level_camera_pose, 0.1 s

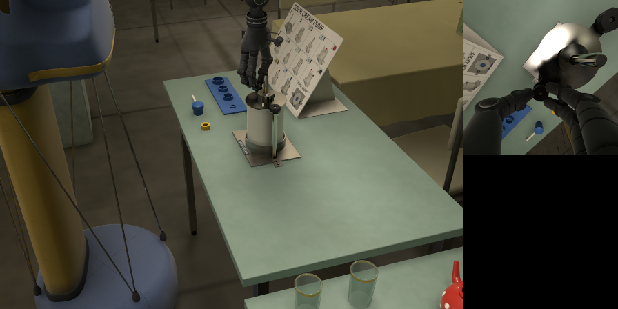R 56 691 1460, -1 100 0, -59 0 -80, 19, tips 0 -24 176, 15 18 178, -15 16 177. Base. Camera 876, -2 55 84, 100 3 0
R514673615499600500441500420019t500500500i500500500m500500500 B500500500

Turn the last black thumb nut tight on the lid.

R514673615500600500413500451004t500522491i500483493m500483493
